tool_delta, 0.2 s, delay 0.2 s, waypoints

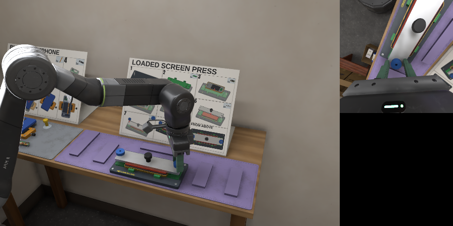R 8 620 710, 0 100 0, -20 0 98, 38. Base. Camera 677, -1 52 85, 100 3 0

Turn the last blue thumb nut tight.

R500500500500500499462 B500500500
